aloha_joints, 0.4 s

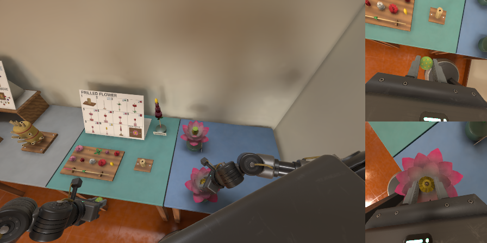R joints 2 46 -46 119 -40 -54 -116, 322 -231 882, 31 22 -92, 59 -81 1, 38. L joints 22 40 -45 122 -72 -53 -84, 401 197 959, 36 -26 -90, -58 -82 0, 29. Torso joints 945. Base. Head -24 50. Camera 120 -31 1637, 59 -26 -77, -41 -91 0
[0.375, 0.702, -0.786, 2.134, -1.257, -0.918, -1.469, 0.26, 0.042, 0.810, -0.808, 2.081, -0.694, -0.944, -2.026, 0.34, 0.945, 0.000, 0.000, 0.000, -0.420, 0.874]

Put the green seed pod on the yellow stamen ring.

[0.376, 0.702, -0.786, 2.135, -1.258, -0.918, -1.468, 0.00, 0.041, 0.810, -0.808, 2.082, -0.693, -0.944, -2.027, 0.48, 0.945, 0.000, 0.000, 0.000, -0.419, 0.875]
